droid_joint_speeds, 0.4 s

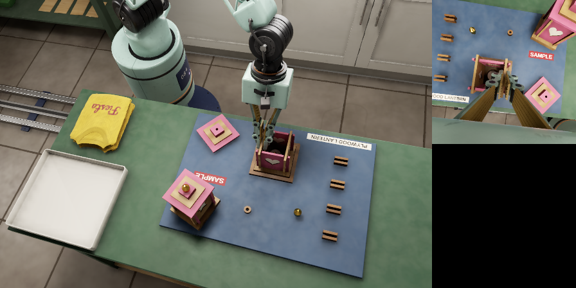R joints 28 23 115 -27 36 82, 593 -406 127, 0 -30 -95, -100 -1 1, 5. Torso joints 14. Camera 733 -916 1103, -25 42 -87, 95 29 -13

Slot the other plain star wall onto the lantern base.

[0.00, 0.00, 0.01, -0.03, -0.01, 0.03, 1.00, 0.000]
